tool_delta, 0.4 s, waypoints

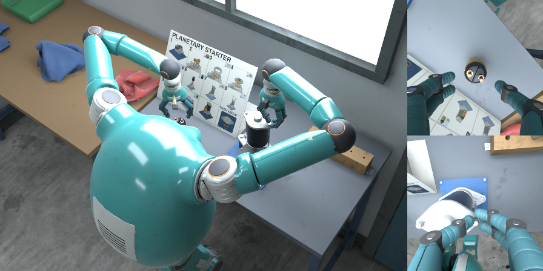R 136 1228 1047, -1 100 0, 77 1 -63, 3, tips 0 -10 144, 12 7 145, -12 14 146. L -202 1344 1205, 0 100 1, -100 0 -3, 62, tips 0 40 146, 12 -39 147, -12 -39 147. Base. Camera 1465, -6 78 63, 100 8 0

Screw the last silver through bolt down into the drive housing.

R500500500500500500509t500494501i500507501m500501501 L500500500500500500501t500500500i500500500m500499500 B500500500
